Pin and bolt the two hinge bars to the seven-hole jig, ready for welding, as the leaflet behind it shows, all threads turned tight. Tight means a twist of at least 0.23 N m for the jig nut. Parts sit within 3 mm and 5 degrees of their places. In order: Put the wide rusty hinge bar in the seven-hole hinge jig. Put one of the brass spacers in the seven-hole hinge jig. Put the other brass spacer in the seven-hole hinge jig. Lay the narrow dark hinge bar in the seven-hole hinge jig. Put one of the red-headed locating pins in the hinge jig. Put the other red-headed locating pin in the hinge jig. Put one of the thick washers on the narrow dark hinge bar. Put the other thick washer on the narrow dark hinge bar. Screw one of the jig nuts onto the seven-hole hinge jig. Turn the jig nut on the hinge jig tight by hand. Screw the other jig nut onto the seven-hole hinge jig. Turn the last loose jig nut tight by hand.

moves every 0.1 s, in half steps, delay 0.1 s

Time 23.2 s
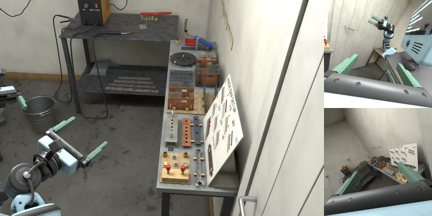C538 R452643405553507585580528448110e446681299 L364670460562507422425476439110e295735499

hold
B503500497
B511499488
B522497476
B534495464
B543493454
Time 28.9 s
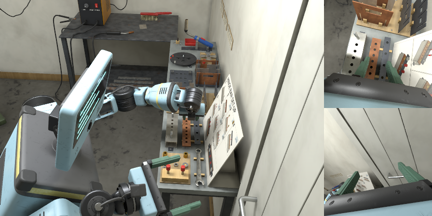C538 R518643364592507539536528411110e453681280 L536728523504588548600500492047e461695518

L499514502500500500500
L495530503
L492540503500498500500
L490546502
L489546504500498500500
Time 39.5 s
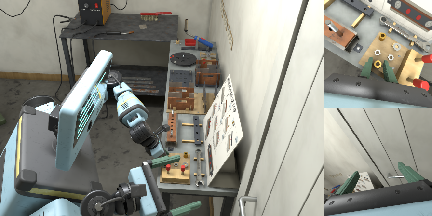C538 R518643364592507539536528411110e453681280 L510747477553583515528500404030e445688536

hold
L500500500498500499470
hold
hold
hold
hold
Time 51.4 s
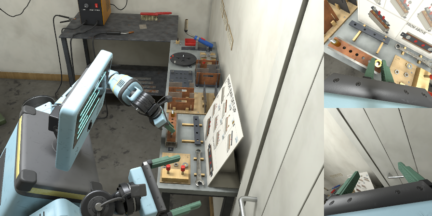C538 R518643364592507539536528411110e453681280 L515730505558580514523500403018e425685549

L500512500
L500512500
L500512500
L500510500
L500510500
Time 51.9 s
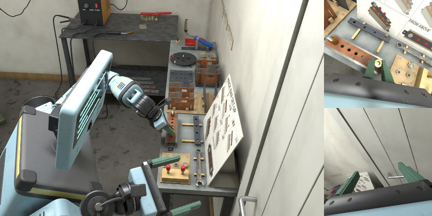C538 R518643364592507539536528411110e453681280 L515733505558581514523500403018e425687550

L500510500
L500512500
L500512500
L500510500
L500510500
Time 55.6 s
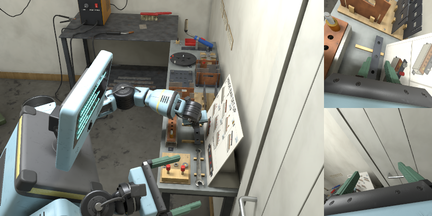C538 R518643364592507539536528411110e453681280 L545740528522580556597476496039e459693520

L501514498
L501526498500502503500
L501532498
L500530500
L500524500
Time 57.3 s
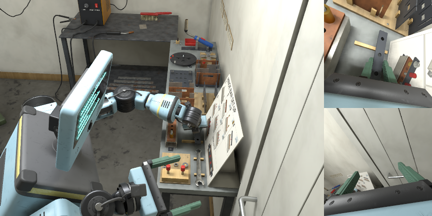C538 R519643364592507539536528411110e453681280 L545745528521580556597478495028e460696520

L459442496
L439442494
L426448494e450462552
L417452494500502500500e447462552
L417454494
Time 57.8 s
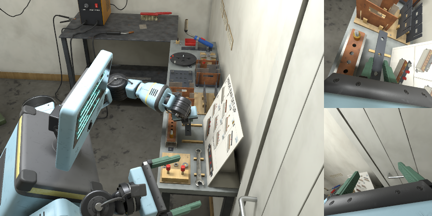C538 R518643364592507539536528411110e453681280 L529731527522580556597477494028e448686533

L423462494
L434474493499500502500
L459496496
L481514497
L496516499
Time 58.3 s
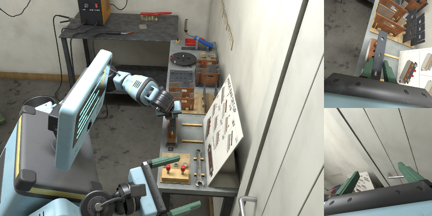C538 R518643364592507539536528411110e453681280 L515727526522581555597477494028e439684540

hold
hold
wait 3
L498502499
L498506499502502501500
L500508500
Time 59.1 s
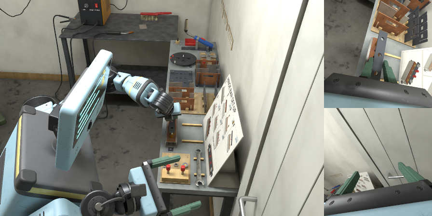C538 R518643364592507539536528411110e453681280 L515728526522581555597478494028e439685540

L501510498
L500510500
L498510499
L498510499
L500510500
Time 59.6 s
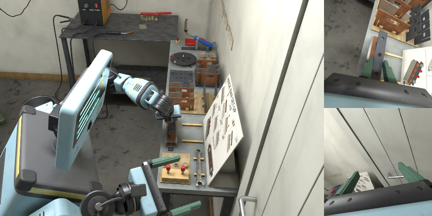C538 R518643364592507539536528411110e453681280 L515731525522580555597478493028e440686541

L500510500
L500510500
L500510500
L500508500
L500504500
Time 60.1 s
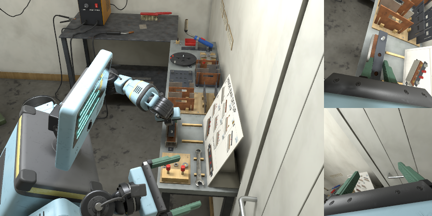C538 R518643364592507539536528411110e453681280 L515735525522581555597478493028e440688541

hold
hold
L500500500500500500510
hold
hold
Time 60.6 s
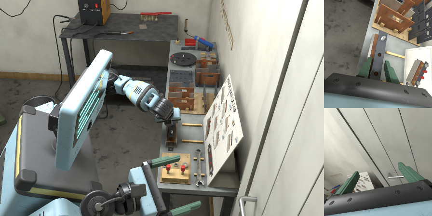C538 R518643364592507539536528411110e453681280 L515735526522580555597478493038e440688541

hold
L500496500
L500480500
L500460497500500500490
L499440492500502500500e499468492
L499436477499510504500e498462490
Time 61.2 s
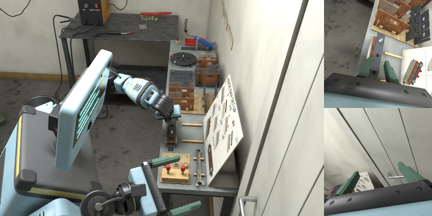C538 R518643364592507539536528411110e453681280 L515727525522580555597478493028e439684540

L498460442494528513500e508474485
L497488409487544521500e517484480
L497502394486550522500
L497502391486550522500
L494504391486552525500
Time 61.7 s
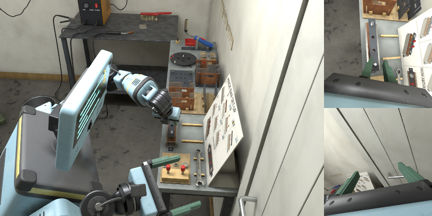C538 R518643364592507539536528411110e453681280 L514722501525589537590492458028e444680534

L494504391486552525500
L493504390485552524500
L493502390485552524500
L493500393485550524500
L492504394485550524500
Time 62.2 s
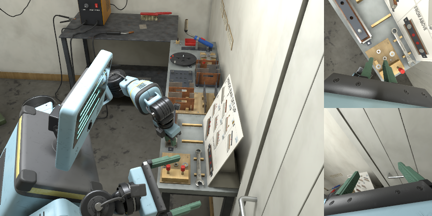C538 R518643364592507539536528411110e453681280 L512723471515598514560502420028e455681523

L491512404486552522500
L492520421487548521500
L496528454490536518500
L497530482492522512500
L497518497496510505500
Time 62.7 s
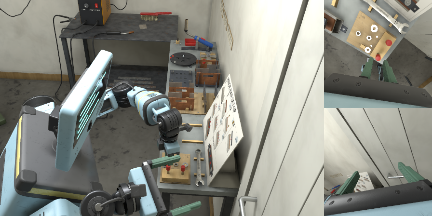C538 R518643364592507539536528411110e453681280 L510729454500600501526501403028e462687513

L499506502
hold
hold
L500512500500500500500e499498502
L500524500
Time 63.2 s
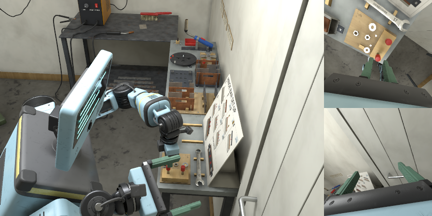C538 R518643364592507539536528411110e453681280 L509730454500600500524500403028e462687514

L500530500
L500530500
L500524500
L502518501
L502510501
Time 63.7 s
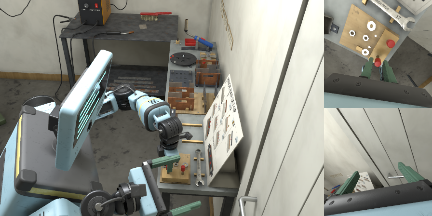C538 R518643364592507539536528411110e453681280 L509737454500600500524500403028e462691515

hold
hold
L500500500500500500472
hold
hold
hold
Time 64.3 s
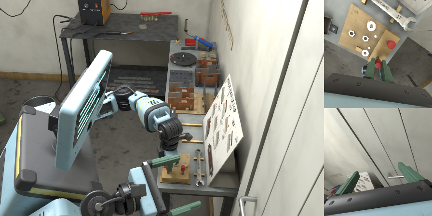C538 R518643364592507539536528411110e453681280 L510738454500600500524500403017e462691515

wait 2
L500484500
L500470500
L498462499
L499458502
L499444504
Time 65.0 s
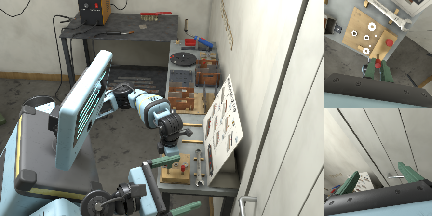C538 R518643364592507539536528411110e453681280 L509730454500600500524500403017e462687514

L501434511
L504446544500498500500
L505468579500496500500e466468542
L506482596499494502500e461476551
L506488599500494500500e462490549
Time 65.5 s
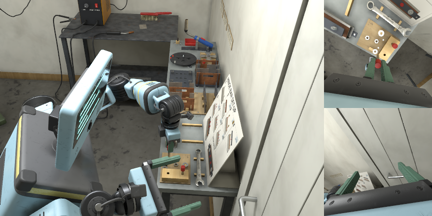C538 R518643364592507539536528411110e453681280 L511718469500600500527500404017e455679521

L506494599500494500500
L508494600500494500500
L507494602500494500500
L505494600500494500500
L508494600500494500500
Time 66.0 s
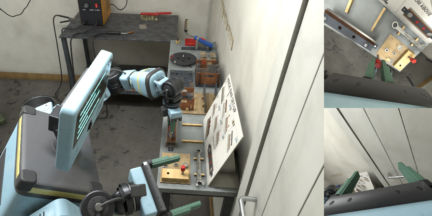C538 R518643364592507539536528411110e453681280 L513716497500600499532500405017e446681533

L508494600503494500500
L506494599503494500500
L508494597500494500500
L507498592500494500500
L505506579
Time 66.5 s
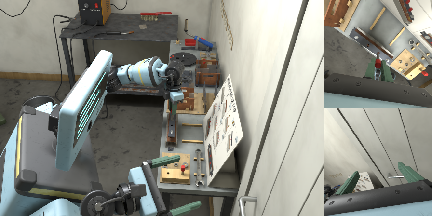C538 R518643364592507539536528411110e453681280 L515715524499600500538500407017e442682537

L502518549501496498500
L503524521
L502518504
hold
hold
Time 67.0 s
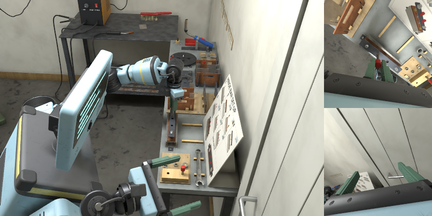C538 R518643364592507539536528411110e453681280 L515719531500600500539500408017e441684539

L500498500
hold
L500504500
L497508500502498501500
L497512500
L500512500
L500512500
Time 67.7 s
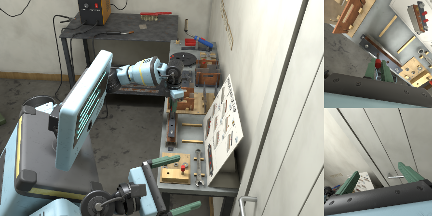C538 R518643364592507539536528411110e453681280 L515721531499600501540501408017e441685539

L500510500
L500510500
L500516500
L500520500
L500526500
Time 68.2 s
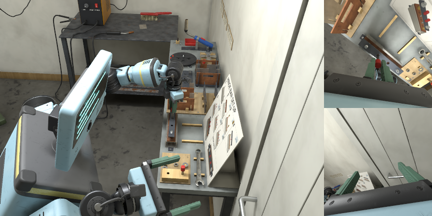C538 R518642364592507539536528411110e453681280 L515722531500600501540501408017e440686540

L500530500
L500536500e496508505
L502540501
L500540503
L499542502
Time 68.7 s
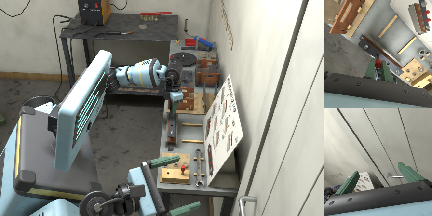C538 R518643363592507539536528411110e453681280 L515723531501600502540501408017e440686540

L499542502
L500542500
L500542500
L499542502
L499542502
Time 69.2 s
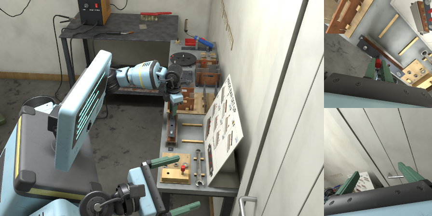C538 R518643363592507539536528411110e453681280 L515727531501600502540501408017e439687541

L499542502
L499544502
L500544500
L500544500
L499542502
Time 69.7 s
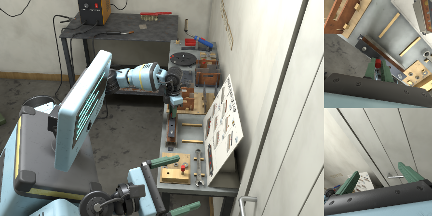C538 R518642363592507539536528411110e453681280 L515730531501600501540501408017e439689541

L499542502
L499542502
L499544502
L499544502
L499542502
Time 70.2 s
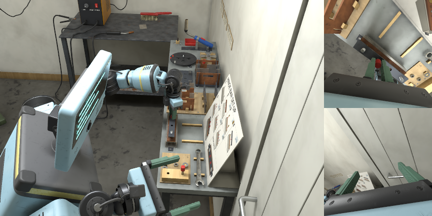C538 R518642363592507539536528411110e453681280 L515733531501600501540501408017e439690542

L499538502
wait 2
L499536502
L499540502
L499544502
L499546502
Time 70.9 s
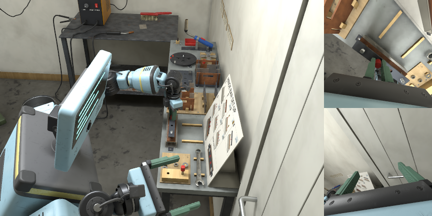C538 R518642363592507539536528411110e453681280 L515734531501600501540501408017e439691542

hold
hold
L499522502499500502500
L499504502499500502511
L499500502
hold
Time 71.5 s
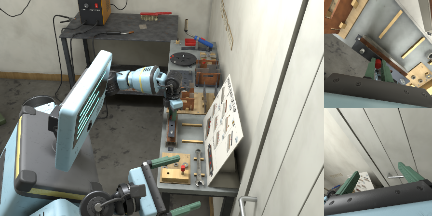C538 R519643364592507539536528411110e453681280 L515734531500600501540501408024e439691542

L498498499
L501496498
L501482498
L501464498
L501448487
